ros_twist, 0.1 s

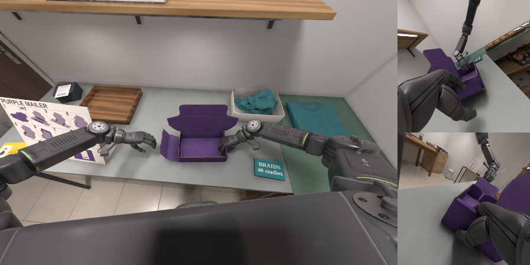R 395 -169 16, -18 20 -96, 3 98 19, 4, tips 15 33 103, 22 49 104, 3 49 103, -11 47 102, -24 52 92. L 411 199 103, -16 -40 -90, -13 92 -38, 44, tips 13 -11 105, 17 -67 106, 4 -68 105, -10 -69 103, -23 -69 92. Base. Head -6 57. Camera 120 -5 663, 54 -5 -84, -10 -100 0

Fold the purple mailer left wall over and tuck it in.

right_twist: {linear: {x: 0.000, y: 0.000, z: 0.000}, angular: {x: 0.00, y: 0.00, z: 0.00}}
right_gripper: {position: 0.000}
right_thumb: {thumb_x: 0.000, thumb_y: 0.000, thumb_z: 0.000}
right_index: {index_x: 0.000, index_y: 0.000, index_z: 0.000}
right_middle: {middle_x: 0.000, middle_y: 0.000, middle_z: 0.000}
right_ring: {ring_x: 0.000, ring_y: 0.000, ring_z: 0.000}
right_little: {little_x: 0.000, little_y: 0.000, little_z: 0.000}
left_twist: {linear: {x: 0.017, y: -0.045, z: -0.113}, angular: {x: -0.05, y: -0.03, z: -0.01}}
left_gripper: {position: 0.044}
left_thumb: {thumb_x: 0.000, thumb_y: 0.000, thumb_z: 0.000}
left_index: {index_x: 0.000, index_y: 0.000, index_z: 0.000}
left_middle: {middle_x: 0.000, middle_y: 0.000, middle_z: 0.000}
left_ring: {ring_x: 0.000, ring_y: 0.000, ring_z: 0.000}
left_little: {little_x: 0.000, little_y: 0.000, little_z: 0.000}
cmd_vel: {linear: {x: 0.000, y: 0.000}, angular: {z: 0.00}}
head: {pan: 0.00, tilt: 0.00}
